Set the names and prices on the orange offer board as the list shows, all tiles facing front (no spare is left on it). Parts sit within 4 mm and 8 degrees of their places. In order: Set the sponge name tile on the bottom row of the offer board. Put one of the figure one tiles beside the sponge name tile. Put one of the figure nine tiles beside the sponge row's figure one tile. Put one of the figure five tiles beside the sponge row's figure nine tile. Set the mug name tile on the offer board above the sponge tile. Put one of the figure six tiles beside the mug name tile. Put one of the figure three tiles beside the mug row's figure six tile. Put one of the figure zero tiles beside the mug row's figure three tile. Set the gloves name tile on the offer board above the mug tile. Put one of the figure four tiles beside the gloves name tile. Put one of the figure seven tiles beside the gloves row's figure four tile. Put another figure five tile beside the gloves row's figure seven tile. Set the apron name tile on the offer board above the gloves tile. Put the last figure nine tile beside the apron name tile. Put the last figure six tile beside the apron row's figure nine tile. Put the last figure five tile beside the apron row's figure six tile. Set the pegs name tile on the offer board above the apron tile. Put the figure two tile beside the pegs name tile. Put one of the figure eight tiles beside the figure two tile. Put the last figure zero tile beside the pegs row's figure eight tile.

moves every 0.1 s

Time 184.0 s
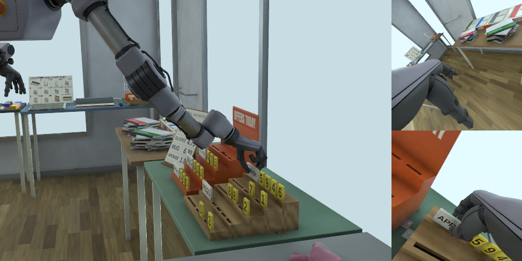C511 R548604619519598505595481525020t515529624i522564625m505564625r489540566l473538559e465523560 L290549755500600500476500403096t515512623i526395624m505394625r484394622l460398603e282525654

hold
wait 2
Rt500503500i500496500m500497500
R499500500t500504500i500495500m500496500
Rt500504500i500495500m500496500
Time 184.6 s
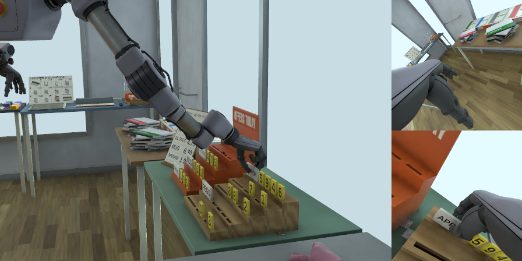C511 R548604619519598505595480525014t515532624i522560625m505561625r489540566l473538559e465523559 L290549755500600500476500403096t515512623i526395624m505394625r484394622l460398603e282525654

R500500500t500504500i499495500m500496500
Rt500504500i500495500m500496500
Ri499494500m500496500
Rt500504500i499494499m500496500
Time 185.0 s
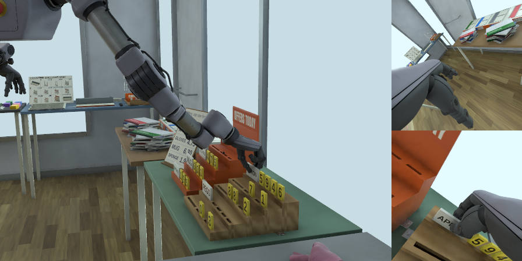C511 R548604619519598505595481525006t515535624i521555626m505557625r489540566l473538559e465523559 L290549755500600500476500403096t515512623i526395624m505394625r484394622l460398603e282525654

R500499500t500499500i500499499m500496500
R500494500m500496500
R500488501m500495500
R498480504t501511497i500495499m500497498
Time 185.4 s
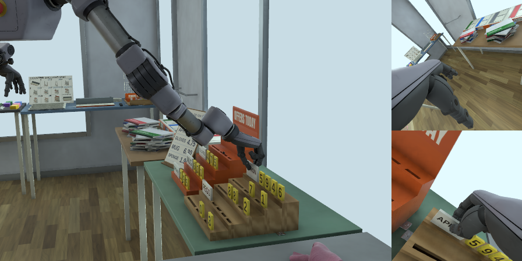C511 R547600620519598505595480525006t515533625i521555625m505553626r489540566l473538559e466521558 L290549755500600500476500403096t515512623i526395624m505394625r484394622l460398603e282525654

R496475509t503528489i499487495m500491494r500500497l500500498
R492476520501500499500t505541479i498480491m500485490
R487481531501500497500t506542476i498478489m500482489r500500497l500500497
R481484541502500494500i498477489r500500497
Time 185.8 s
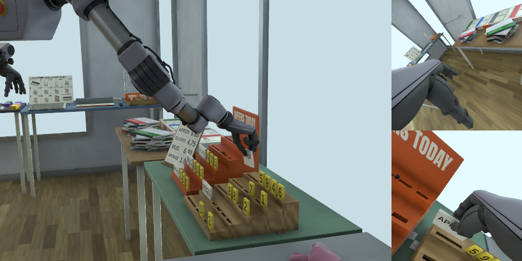C511 R543591630522597506594477525000t514538624i521554625m505553625r489540563l473538557e468519556 L291549755500600500476500403096t515512623i526395624m505394625r484394622l460398603e282525654

R480486545503500492500t507539477i498477488m500481488r500500497l500500498
R480488545504501491500i498476488l500500498
R479490546505501490500r500500497l500500498
R478493547505500489500
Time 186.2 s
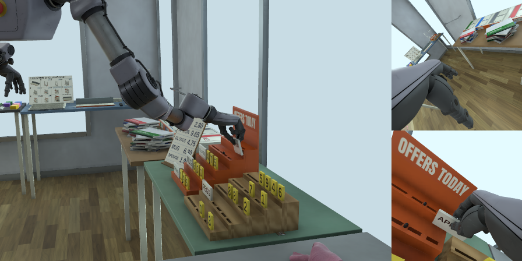C511 R534585651536592512590462522000t514538624i521554625m505553625r489540559l473538555e458530568 L290549755500600500476500403096t515512623i526395624m505394625r484394622l460398603e282525654

R479495546505500488500r500501497l500501498
R480497546505500488500
R479500547505500489500
R479503547504500490500r500501499l500501498
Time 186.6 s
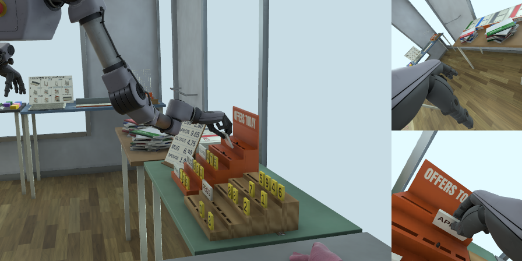C511 R527584669550585517583447518000t514538624i521554625m505553625r488541557l473539553e447536585 L290549755500600500476500403096t515512623i526395624m505394625r484394622l460398603e282525654

R479504547504500492500
R481504543503500494500
R485504537502500496500i498476487r500501499l500501499
R488506529501499498500
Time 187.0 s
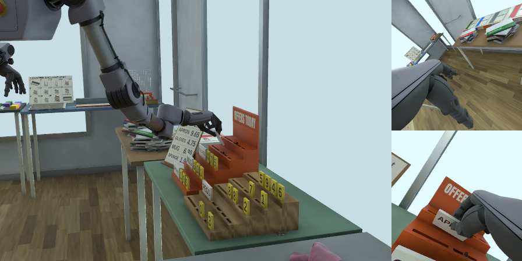C511 R518586690559578521577438515000t514538624i521554625m505553625r488542556l472540551e441536604 L290549755500600500476500403096t515512623i526395624m505394625r484394622l460398603e282525654

R490508523
R494509513
R498509504
R500506500
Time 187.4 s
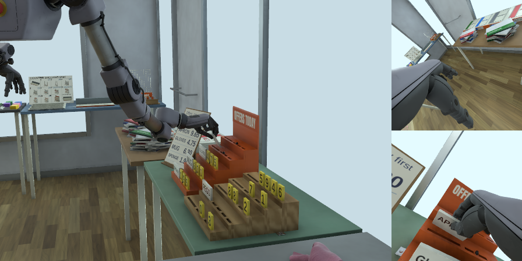C511 R516590694559578521577438516000t514538624i521554625m505553625r488543556l472540551e440533613 L290549755500600500476500403096t515512623i526395624m505394625r484394622l460398603e282525654

hold
hold
hold
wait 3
R501500499503497500500
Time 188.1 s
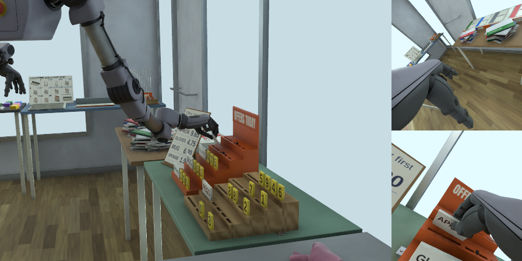C511 R516590694558578521577438516000t514538624i521554625m505553625r488543556l472540551e440533613 L290549755500600500476500403096t515512623i526395624m505394625r484394622l460398603e282525654

R502499498505494501500
R502499497506492501500
R500500498506493501500
R497502497504496501500
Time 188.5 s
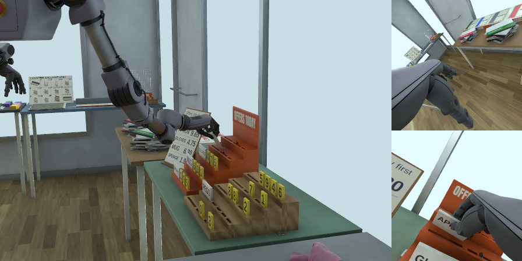C511 R516590694555577533576438518000t514538624i521554625m505553625r488543556l472540551e442535606 L290549755500600500476500403096t515512623i526395624m505394625r484394622l460398603e282525654

R494504497
R493505497t508539478i498475487m500482489
R494505497
R498503497499499504500
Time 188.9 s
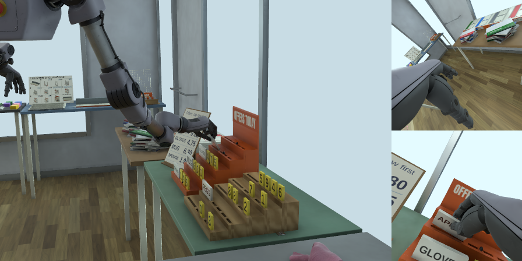C511 R514591693554577535576438519000t515538624i521554625m505553625r488543556l472540551e441536604 L290549755500600500476500403096t515512623i526395624m505394625r484394622l460398603e282525654

R502501498498499509500
R507499500496499513500
R509499501494499515500
R509501502493500515500
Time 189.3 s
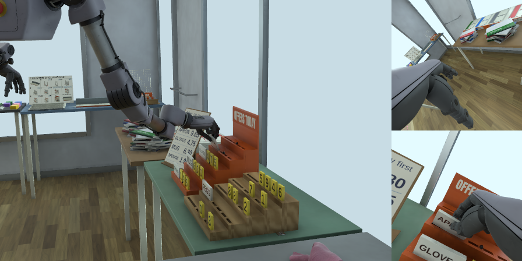C511 R515592693539587531586454523000t515538624i521554625m505553625r488543556l472540551e442536603 L290549755500600500476500403096t515512623i526395624m505394625r484394622l460398603e282525654

R509504504492500515500
R510506504491500515500
R509506503492500514500
R505503503495500509500
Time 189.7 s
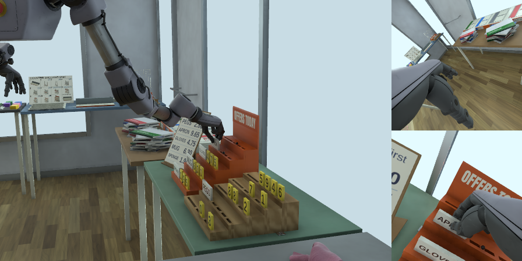C511 R518594694518596521593477528000t515538624i521554625m505553625r488543556l472540551e445532610 L290549755500600500476500403096t515512623i526395624m505394625r484394622l460398603e282525654

R502501501498500503500
hold
Rt507538478i498474486
Rt505530485i498480490m500486492
Rt502511497i499493498m500495498
Rt500499500i500501500m500501500
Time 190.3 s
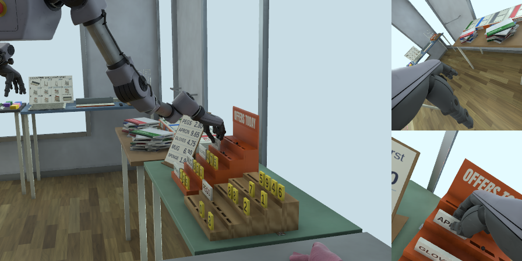C511 R519594695515597519594480528002t515537624i521554626m505554625r488543556l472540551e446531612 L291549755500600500476500403096t515512623i526395624m505394625r484394622l460398603e282525654

R500500500
Ri500501499
Rt500500499m500501500
Rt500498500i500503500m500503500
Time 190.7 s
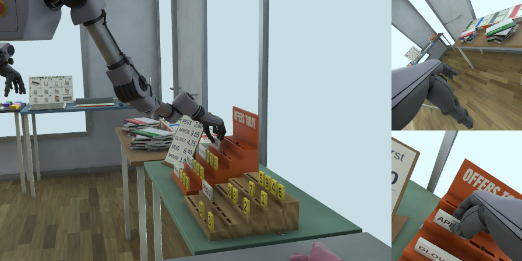C511 R519594694515597519594480528005t515535624i521556625m505556625r488543556l472540551e446531612 L290549755500600500476500403096t515512623i526395624m505394625r484394622l460398603e282525654

R500499500t500494500i501508500m500507500r500499503l500499502
R500497500t500492500i501510500m500508500r500498506l500499504
R500492500t500495500i501506500r500497507l500499504
R500486499r500499506l500499505
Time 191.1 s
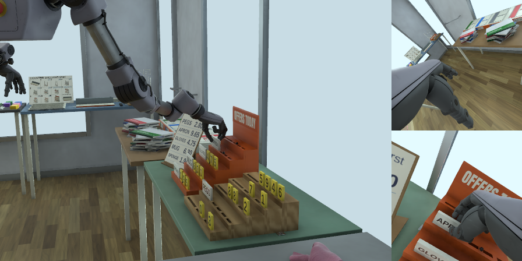C511 R519592694515597519594480528021t515529624i522565625m505564625r489540562l473539555e446532611 L290549755500600500476500403096t515512623i526395624m505394625r484394622l460398603e282525654

R501481496r500500504l500499504
R503480492r500500503l500499504
R507488481
R511497470499500500500
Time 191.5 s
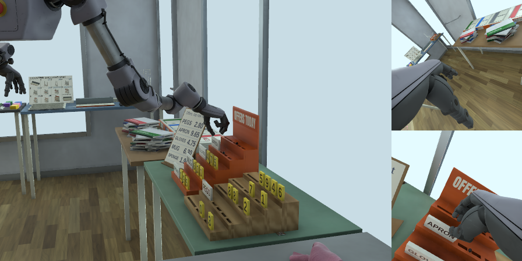C511 R521585688515597519594480528021t515529624i522565625m505564625r489540566l473538559e448533604 L290549755500600500476500403096t515512623i526395624m505394625r484394622l460398603e282525654

R514503459498500500500
R516504454497500499500
R518505449496501499500
R518505448495501499500
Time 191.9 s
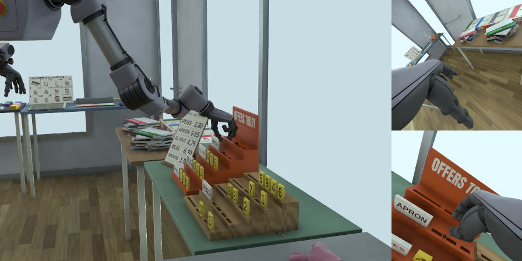C511 R527587670516598515594480528021t515529624i522565625m505564625r489540566l473538559e455533586 L290549755500600500476500403096t515512623i526395624m505394625r484394622l460398603e282525655

R518505450494501498500
R518506449493502498500
R518506450493502499500
R518505449493501499500
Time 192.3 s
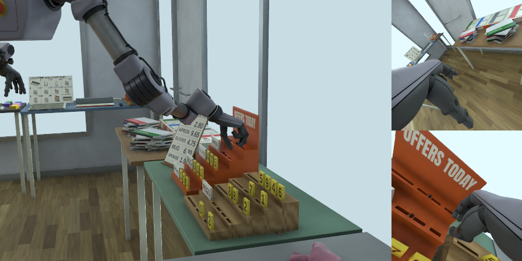C511 R536590644519598504594481528021t515529624i522565625m505564625r489540566l473538559e462528569 L290549755500600500476500403096t515512623i526395624m505394625r484394622l460398603e282525655

R518505449493501498500
R517506450493501498500
R517506451493501498500
R518505449493502498500
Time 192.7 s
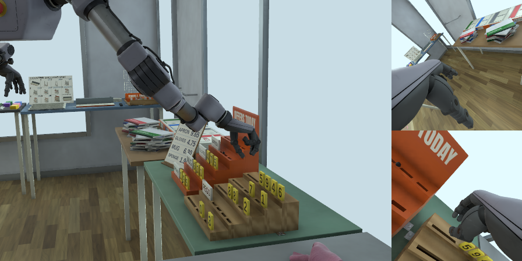C511 R543592624522597494594481529021t515529624i522565625m505564625r489540566l473538559e468519556 L290549755500600500476500403096t515512623i526395624m505394625r484394622l460398603e282525655

R518505449494502499500
R518505451495501499500
R517505453496500499500
R515505456
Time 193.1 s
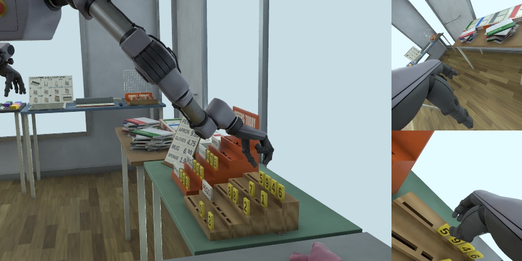C511 R551594602523596486594481529021t515529624i522565625m505564625r489540566l473538559e472510547 L290549755500600500476500403096t515512623i526395624m505394625r484394622l460398603e282525654

R513506461499500499500
R510508470
R506514483
R503520493
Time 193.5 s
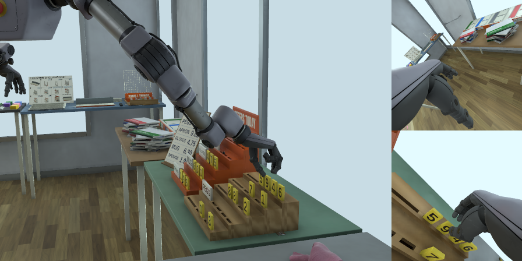C511 R556599588524596486594481529021t515529624i522565625m505564625r489540566l473538559e472508544 L291549755500600500476500403096t515512623i526395624m505394625r484394622l460398603e282525654

R500519499
R499514500
R500507500
hold
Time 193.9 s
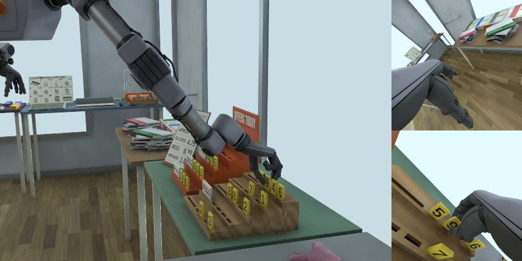C511 R556604588524596486594481529021t515529624i522565625m505564625r489540566l473538559e469515549 L290549755500600500476500403096t515512623i526395624m505394625r484394622l460398603e282525654

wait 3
Rt500502500i500496500m500497500
R499500500t500504500i500495500m500495500
Ri500495500
Rt500503501i499495500m500495500
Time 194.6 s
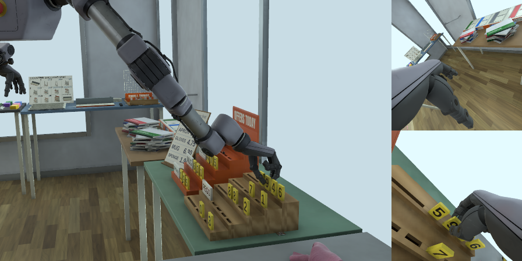C511 R556604588524596486594481529013t515532624i522560625m505560625r489540566l473538559e469515548 L290549755500600500476500403096t515512623i526395624m505394625r484394622l460398603e282525654

Rt500503501i500495500m500495500
R500499500t500504500i499495500m500495500
Rt500506500i499494500m500495500
R500499500t500506500i499494500m500495500
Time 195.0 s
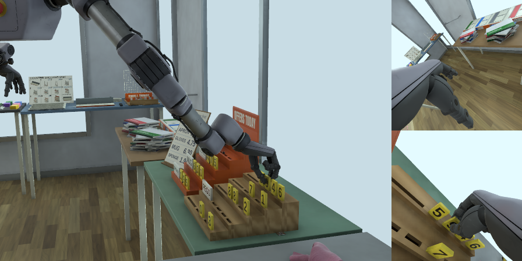C511 R556604588524596486594481529005t515535625i521555626m505555626r489540566l473538559e469514548 L290549755500600500476500403096t515512623i526395624m505394625r484394622l460398603e282525654

R500494500t501509497i500496498m500497498
R500488500t503525489i499488494m500490493r500501498l500500498
R501478499t506539478i499481489m500483488r500500497
R501471500t507541476i498479489m500481488l500500497
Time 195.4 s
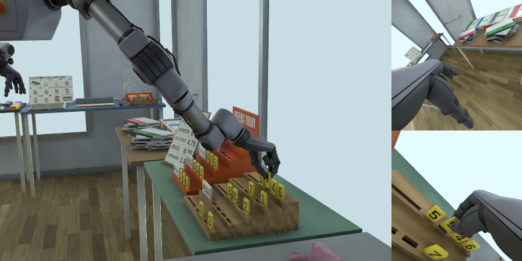C511 R556599588524596486594481529001t514538624i521554625m505554624r489541564l473538558e472509544 L290549755500600500476500403096t515512623i526395624m505394625r484394622l460398603e282525654

R499468503500501499500i498477488m500480488r500500497
R496469509501501499500r500500497l500500498
R492475519502500498500l500500498
R488484529502500497500r500500497l500500498
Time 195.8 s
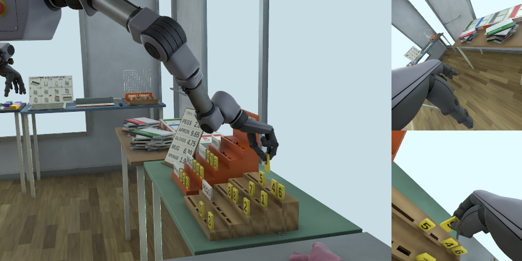C511 R554585593526596487593478528000t514539624i521554625m505554625r489540561l473538555e480494540 L291549755500600500476500403096t515512623i526395624m505394625r484394622l460398603e282525654

R483493539503501495500
R481498545504501494500r500501497l500501498
R479502547505500493500
R480503547506500491500
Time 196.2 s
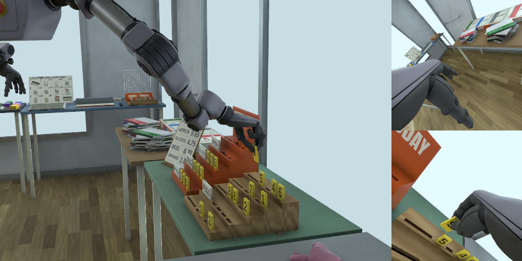C511 R547584611534594492591469526000t514539624i521554625m505554625r488541557l473539553e473508544 L290549755500600500476500403096t515512623i526395624m505394625r484394622l460398603e282525654

R480503548506501491500r500501499l500501498
R480503547506501491500
R481503546507501491500
R480504546507501491500r500501499l500501499
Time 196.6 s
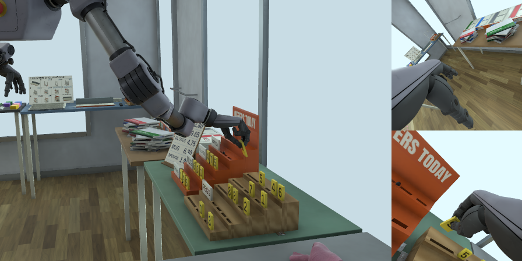C511 R538585632547588500586454520000t514539624i521554625m505554625r488542557l472540551e459527558 L290549755500600500476500403096t515512623i526395624m505394625r484394622l460398603e282525654

R480503547506500491500
R480503548505500492500
R481503546504500494500
R481502545504500495500
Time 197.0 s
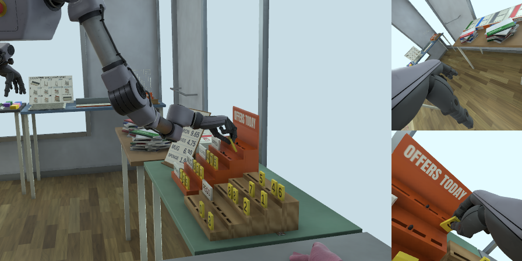C511 R531586651556582506581444516000t514539624i521554625m505554625r488543556l472540550e448536577 L290549755500600500476500403096t515512623i526395624m505394625r484394622l460398603e282525654

R482502542504500496500
R485503538
R489505530501500499500
R492506522
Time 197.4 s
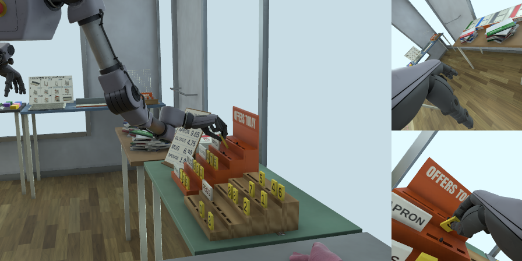C511 R523587671561579509578439513000t514539624i521554625m505554625r488543556l472540550e442538593 L290549755500600500476500403096t515512623i526395624m505394625r484394622l460398603e282525654

R495509511
R498509504
R500506500
R500502500
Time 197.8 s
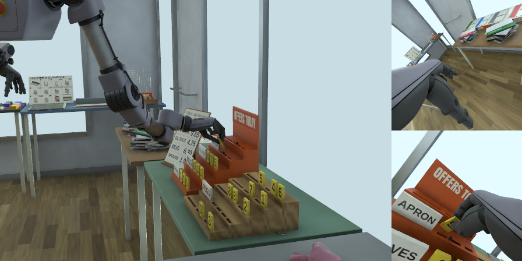C511 R521590674561579509578439513000t514539624i521554625m505554625r488543556l472540550e441537598 L291549755500600500476500403096t515512623i526395624m505394625r484394622l460398603e282525654

hold
hold
hold
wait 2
R497502498500498500500
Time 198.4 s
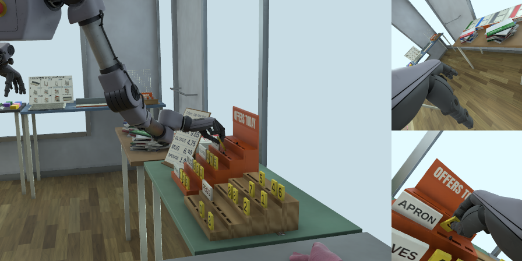C511 R521590674561579509578439514000t514539624i521554625m505554625r488543556l472540550e441537598 L290549755500600500476500403096t515512623i526395624m505394625r484394622l460398603e282525654

R494505496500497500500
R493506495
R494504497500499501500
R497502498499499504500
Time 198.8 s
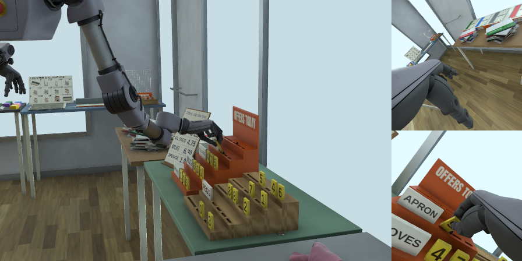C511 R519592672560579511578439516000t514539624i521554625m505554625r488543556l472540550e440538595 L290549755500600500476500403096t515512623i526395624m505394625r484394622l460398603e282525654

R501501498497499508500
R506499500495498513500
R508499502493497515500
R509501505490497515500
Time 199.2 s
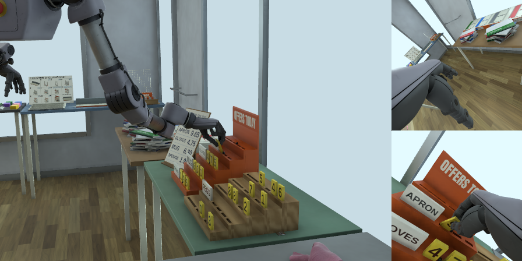C511 R520593672545589506586455522000t515538624i521554625m505554625r488543556l472540550e442537594 L291549755500600500476500403096t515512623i526395624m505394625r484394622l460398603e282525654

R508503507487498514500
R508506507486499514500
R508507506487500513500
R504505503492500508500
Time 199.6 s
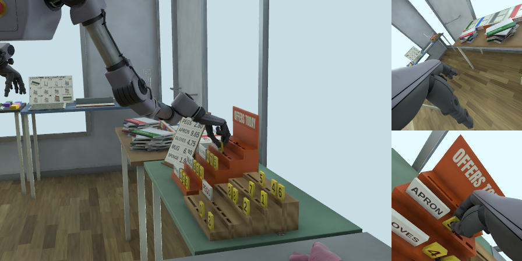C511 R523595675524596488593481531000t514538624i521554625m505554624r488543556l472540550e447534604 L291549755500600500476500403096t515512623i526395624m505394625r484394622l460398603e282525654

hold
R500501500
hold
hold
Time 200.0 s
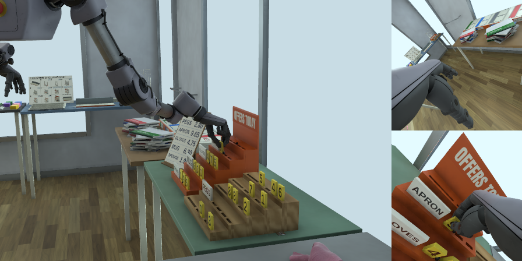C511 R523595675523596487593482531000t514538624i521554625m505554624r488543556l472540550e447533606 L291549755500600500476500403096t515512623i526395624m505394625r484394622l460398603e282525654

R500500500t505530485i499482491m500485491
Rt502511497i499494498m500495498
Rt500499500i500501500m500501500
hold
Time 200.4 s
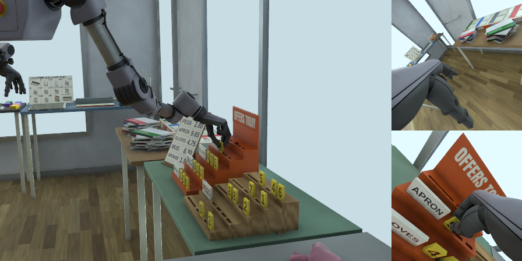C511 R523595675523596487593482531004t514536624i521555626m505555625r488543556l472540550e447533606 L291549755500600500476500403096t515512623i526395624m505394625r484394622l460398603e282525654

R500500499i500501500m500501500
Rt500500499i500501500m500501500
R500499500t500498500i500503500m500503500
R500497500t500494500i501507500m500507500r500499503l500499502
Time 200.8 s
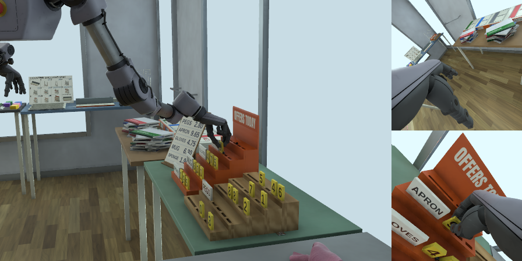C511 R523595675523596487593482531007t514535624i521557626m505557625r488543556l472540551e447533606 L290549755500600500476500403096t515512623i526395624m505394625r484394622l460398603e282525654

R500492500t501492500i501508500m500508500r500499505l501498505
R500487500t501495500r500499505l501498506
R501482498r500499506l501498506
R503480494r500499505l500499504
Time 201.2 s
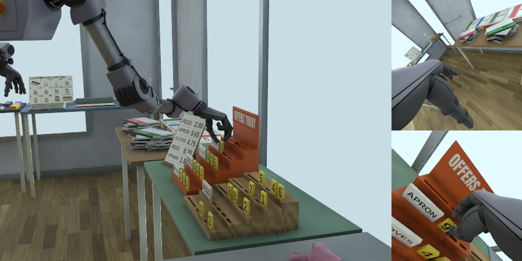C511 R524588674523596487593482531021t515529624i522565626m505564625r489541562l473538557e448533604 L290549755500600500476500403096t515512623i526395624m505394625r484394622l460398603e282525654

R506486484499500500500r500499504l500500503
R509495473
R513501462499500500500r500499501l500500501
R515504456498501499500
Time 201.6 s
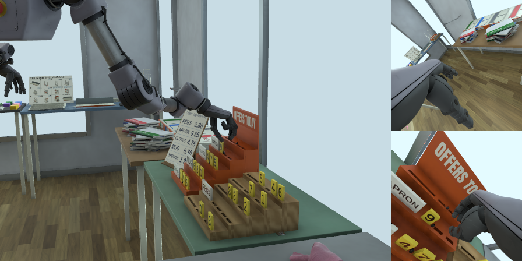C511 R527586664523596486593482531021t515529624i522565626m505564625r489540565l473538559e452534592 L290549755500600500476500403096t515512623i526395624m505394625r484394622l460398603e282525654

R517505452498501499500r500500501
R517505451498500499500
R517504452497500499500
R517505451496501499500
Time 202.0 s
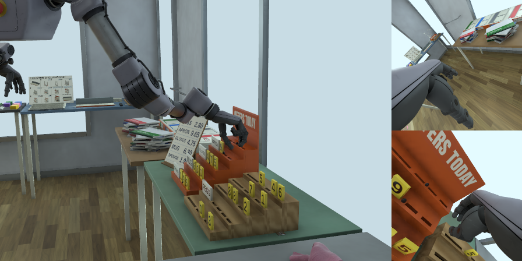C511 R536588639525595482593482531021t515529624i522565626m505564625r489540566l473538560e460530573 L290549755500600500476500403096t515512623i526395624m505394625r484394622l460398603e282525655

R517505452496501499500
R517505452496500499500
R518505451496500499500
R517505451496501499500
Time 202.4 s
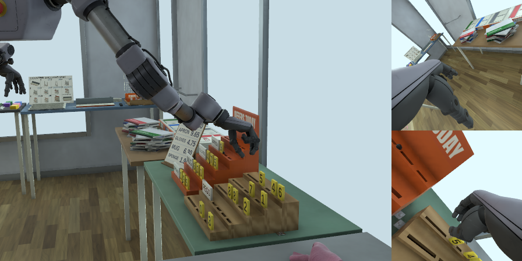C511 R543590620526594477593482532021t515529624i522565626m505564625r489540566l473538560e466521558 L290549755500600500476500403096t515512623i526395624m505394625r484394622l460398603e282525655

R517505451495501499500
R517505450495501499500
R517504450496500499500
R517505451497500499500
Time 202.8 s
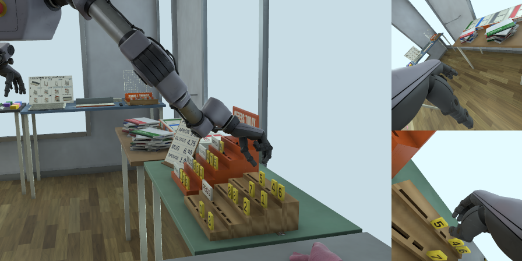C511 R551592595528591470593483533021t515529624i522565626m505564625r489540566l473538560e471512547 L290549755500600500476500403096t515512623i526395624m505394625r484394622l460398603e282525655

R517505451497501499500
R516504453
R516504455498500499500
R515504458
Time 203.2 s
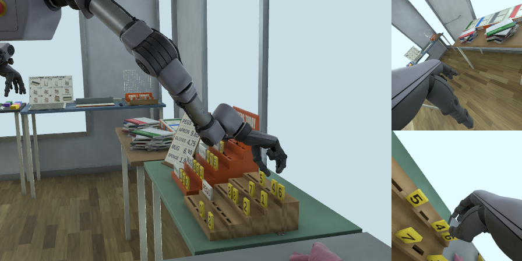C511 R558594577529590467593482532021t515529624i522565626m505564625r489540566l473538560e474504541 L291549755500600500476500403096t515512623i526395624m505394625r484394622l460398603e282525655

R511506467
R509509474
R505515485
R501520494
